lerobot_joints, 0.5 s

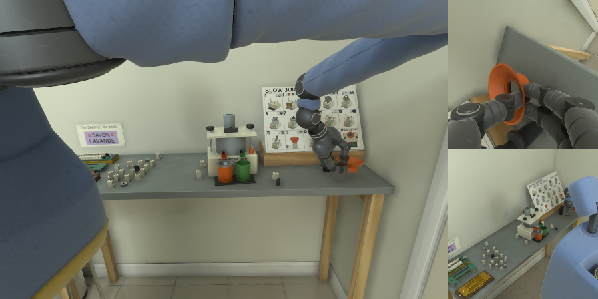R joints 101 64 -121 103 -69 -43 2, 783 -671 66, 39 -55 -74, -43 60 -67, 0, tips 0 -9 175, 15 9 177, -15 9 177. Torso joints 724. Base. Camera -116 -451 426, 91 24 -33, 24 -97 -4
{"j1.pos": 100.7, "j2.pos": 64.4, "j3.pos": -121.3, "j4.pos": 102.6, "j5.pos": -69.2, "j6.pos": -42.5, "j7.pos": 1.7, "grip.pos": 0, "thumb_x.pos": 0.0, "thumb_y.pos": -9.2, "thumb_z.pos": 175.4, "index_x.pos": 15.2, "index_y.pos": 8.8, "index_z.pos": 177.0, "middle_x.pos": -15.2, "middle_y.pos": 9.0, "middle_z.pos": 177.4, "t1.pos": 724.2, "forward.pos": 0.0, "left.pos": 0.0, "turn_left.pos": 0.0}

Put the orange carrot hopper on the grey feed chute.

{"j1.pos": 101.7, "j2.pos": 64.6, "j3.pos": -120.6, "j4.pos": 103.1, "j5.pos": -71.1, "j6.pos": -42.1, "j7.pos": 2.2, "grip.pos": 0, "thumb_x.pos": 0.0, "thumb_y.pos": -0.2, "thumb_z.pos": 170.9, "index_x.pos": 15.2, "index_y.pos": 1.9, "index_z.pos": 174.1, "middle_x.pos": -15.2, "middle_y.pos": 2.0, "middle_z.pos": 174.2, "t1.pos": 724.3, "forward.pos": 0.0, "left.pos": 0.0, "turn_left.pos": 0.0}
